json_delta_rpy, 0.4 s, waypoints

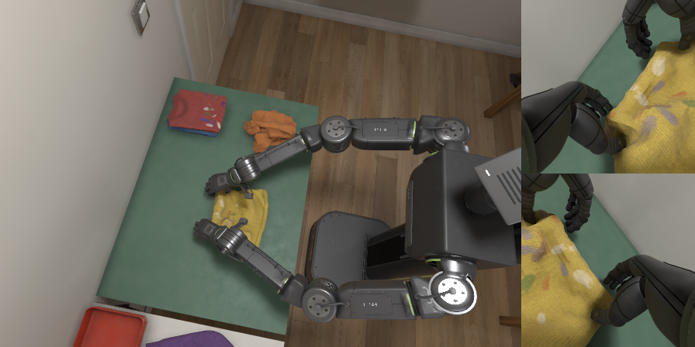R 707 -17 37, 5 2 -100, 94 34 5, 41, tips 13 12 104, 18 66 105, 4 66 105, -11 66 102, -23 68 91. L 708 122 37, 5 -2 -100, -94 34 -5, 44, tips 13 -10 104, 18 -66 105, 3 -66 105, -11 -66 102, -23 -68 92. Base. Camera 566 309 1155, 1 -36 -93, -98 -19 7

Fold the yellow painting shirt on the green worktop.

{"right": {"position": {"x": 1.8, "y": 0.6, "z": 2.3}, "grip": 0.50, "thumb": {"thumb_x": 0.0, "thumb_y": 0.9, "thumb_z": 0.0}, "index": {"index_x": 0.0, "index_y": -0.1, "index_z": 0.0}, "middle": {"middle_x": 0.1, "middle_y": 0.7, "middle_z": -0.1}, "ring": {"ring_x": -0.5, "ring_y": 0.2, "ring_z": 0.3}, "little": {"little_x": 0.1, "little_y": 0.1, "little_z": 0.0}}, "left": {"position": {"x": 2.8, "y": 0.0, "z": 2.5}, "grip": 0.51, "thumb": {"thumb_x": 0.0, "thumb_y": -2.0, "thumb_z": 0.2}, "index": {"index_x": 0.0, "index_y": -0.1, "index_z": -0.1}, "middle": {"middle_x": -0.2, "middle_y": -0.5, "middle_z": 0.3}, "ring": {"ring_x": 0.0, "ring_y": 0.8, "ring_z": 0.0}, "little": {"little_x": -0.6, "little_y": 0.7, "little_z": -0.3}}, "base": {"forward": -0.1, "left": -0.1, "turn_left": 0.0}}
